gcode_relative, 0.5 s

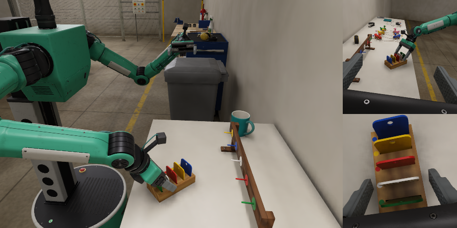R 600 -459 52, 46 39 -80, 64 -77 -1, 85. L 632 83 323, -1 -100 -7, -100 1 -6, 110. Camera 665 -963 550, -7 88 -47, 100 8 0

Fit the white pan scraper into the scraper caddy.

T1 G91 G1 X-16.2 Y-13.0 Z63.0
